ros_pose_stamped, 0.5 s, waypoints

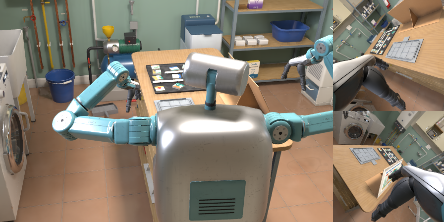R 360 -400 362, 0 0 -100, 92 38 0, 96, tips 15 -12 123, 21 106 124, 4 106 125. L 440 271 226, 0 0 -100, -92 39 0, 96, tips 15 12 123, 23 -106 124, 6 -106 125. Base. Camera -991 239 1050, 85 -7 -52, -7 -100 2
right_pose: {position: {x: 0.3601, y: -0.3995, z: 0.3625}, orientation: {x: 0.555, y: 0.832, z: 0.000, w: 0.001}}
right_gripper: {position: 0.0960}
right_thumb: {thumb_x: 0.0150, thumb_y: -0.0120, thumb_z: 0.1231}
right_index: {index_x: 0.0212, index_y: 0.1056, index_z: 0.1243}
right_middle: {middle_x: 0.0041, middle_y: 0.1063, middle_z: 0.1253}
left_pose: {position: {x: 0.4402, y: 0.2708, z: 0.2265}, orientation: {x: 0.554, y: -0.832, z: 0.000, w: 0.001}}
left_gripper: {position: 0.0960}
left_thumb: {thumb_x: 0.0152, thumb_y: 0.0120, thumb_z: 0.1231}
left_index: {index_x: 0.0234, index_y: -0.1055, index_z: 0.1243}
left_middle: {middle_x: 0.0061, middle_y: -0.1061, middle_z: 0.1253}
base: {forward: 0.0000, left: 0.0000, turn_left: 0.000}

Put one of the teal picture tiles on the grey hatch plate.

right_pose: {position: {x: 0.3606, y: -0.4002, z: 0.3621}, orientation: {x: 0.555, y: 0.832, z: -0.001, w: 0.000}}
left_pose: {position: {x: 0.4405, y: 0.2701, z: 0.2264}, orientation: {x: 0.554, y: -0.832, z: 0.001, w: 0.001}}
left_middle: {middle_x: 0.0060, middle_y: -0.1061, middle_z: 0.1253}
base: {forward: 0.0275, left: 0.1407, turn_left: -0.153}
